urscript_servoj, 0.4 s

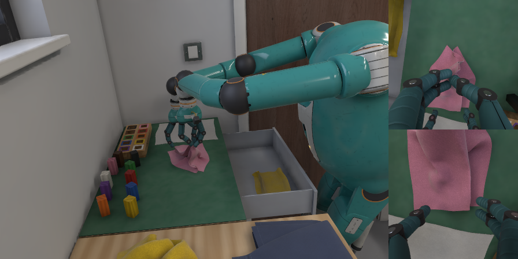R joints 82 18 -58 39 69 -87 7, 602 -86 847, 0 0 -100, 89 45 0, 77, tips 0 -48 145, 12 46 147, -12 46 146. L joints 87 30 -72 71 -97 87 85, 533 46 901, 1 0 -100, 89 46 1, 0, tips 0 2 144, 12 -10 144, -12 -10 146. Torso joints 483. Base. Camera 307 1049 1415, 19 -89 -41, -98 -16 -10
servoj([1.4239, 0.3161, -1.0075, 0.6803, 1.2010, -1.5099, 0.1279]) # right
rq_move(99) # right
set_thumb([0.000, -0.048, 0.145]) # right
set_index([0.012, 0.046, 0.147]) # right
set_middle([-0.012, 0.046, 0.146]) # right
servoj([1.5203, 0.5212, -1.2481, 1.2316, -1.6903, 1.5150, 1.4839]) # left
rq_move(255) # left
set_thumb([0.000, 0.002, 0.144]) # left
set_index([0.012, -0.010, 0.144]) # left
set_middle([-0.012, -0.010, 0.146]) # left
set_torso([0.483])
set_base([0.000, 0.000, 0.0000])

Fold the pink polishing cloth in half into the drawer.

servoj([1.4216, 0.2916, -1.0098, 0.6389, 1.1945, -1.4886, 0.1119]) # right
rq_move(98) # right
set_index([0.012, 0.047, 0.147]) # right
servoj([1.5164, 0.5188, -1.2505, 1.2284, -1.6930, 1.5104, 1.4821]) # left
set_thumb([0.000, -0.012, 0.137]) # left
set_index([0.012, -0.003, 0.142]) # left
set_middle([-0.012, 0.002, 0.141]) # left
